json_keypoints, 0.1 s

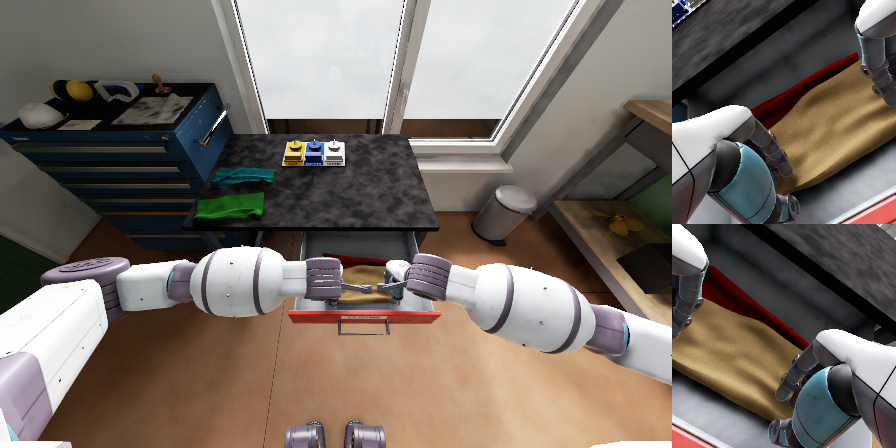R 458 -177 729, -26 0 -97, 97 0 -26, 24, tips 22 36 153, 30 80 154, 6 80 155. L 454 8 724, -27 0 -96, -96 0 27, 24, tips 21 -36 153, 30 -80 154, 6 -80 154. Base. Head 0 52. Camera 199 0 1419, 62 0 -79, 0 -100 0
{"right": {"points": [489.0, -177.1, 844.8, 436.8, -176.9, 734.5, 479.5, -176.9, 723.1], "thumb": [21.5, 35.6, 153.0], "index": [29.8, 80.3, 154.2], "middle": [5.7, 80.2, 154.6]}, "left": {"points": [486.3, 8.0, 839.6, 433.1, 8.2, 729.8, 475.6, 8.2, 718.0], "thumb": [21.1, -35.7, 153.2], "index": [29.9, -80.4, 154.4], "middle": [5.7, -80.1, 154.1]}, "base": [0.0, 0.0, 0.000], "head": [0.000, 0.907]}

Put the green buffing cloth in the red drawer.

{"right": {"points": [492.4, -177.1, 856.2, 440.0, -177.0, 745.9, 483.0, -177.0, 734.5], "thumb": [21.4, 35.3, 153.5], "middle": [5.7, 80.3, 154.8]}, "left": {"points": [489.7, 7.9, 851.2, 436.4, 8.2, 741.4, 479.1, 8.2, 729.6], "thumb": [21.1, -35.4, 153.1], "index": [29.9, -81.1, 154.3], "middle": [5.7, -80.2, 154.1]}, "base": [0.1, 0.0, 0.000]}
